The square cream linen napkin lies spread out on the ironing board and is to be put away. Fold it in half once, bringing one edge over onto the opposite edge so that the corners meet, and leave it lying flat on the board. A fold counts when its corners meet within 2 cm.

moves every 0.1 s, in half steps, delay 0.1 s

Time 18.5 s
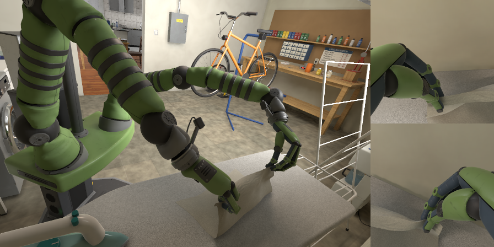C528 R533597330541588525564492424000t513534646i524547645m506550644e423498373 L583598368468588464436508576002t515471647i524455644m507453645e502551453

R448572551524500520500e554520580 L463568534522500518500
R450570549524500520500e561526584 L464570534522500518500
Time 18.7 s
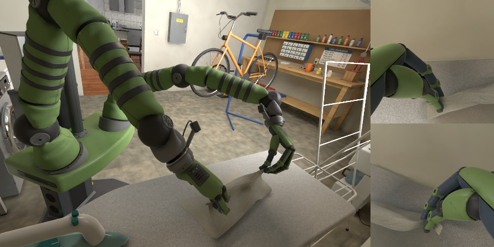C528 R530602334537588530564499423000t513534646i524547645m506550644e424499375 L580602370465588468436502577002t515471647i524455644m507453645e501551453

R456564545520500518500e555526570 L465564530520500518500
R464554538519500515500 L470554530519500515500
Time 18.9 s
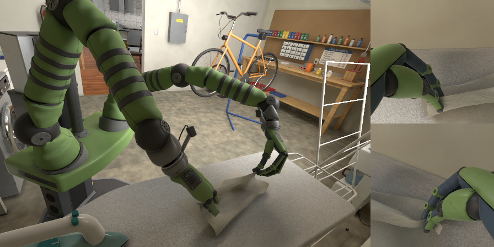C528 R524609339531588537564510424000t513534646i524547645m506550644e431501385 L577609374459588475436492576002t515471647i524455644m507453645e501550452

R469542531515500512500 L475542527517500513500
R477530525512500509500 L480530522514500510500e500514485
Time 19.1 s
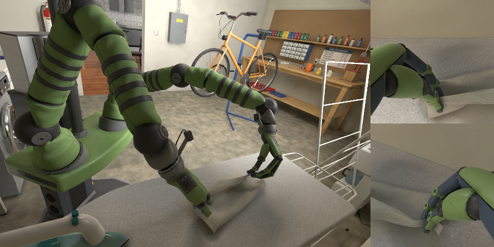C528 R522613342527587541563516424000t513534646i524547645m506550644e433503388 L574614376456587479436485576002t515471647i524455644m507453645e500550451

R483520518506500508500 L485520517511500507500e500512485
R489512512505500505500 L489512512507502506500
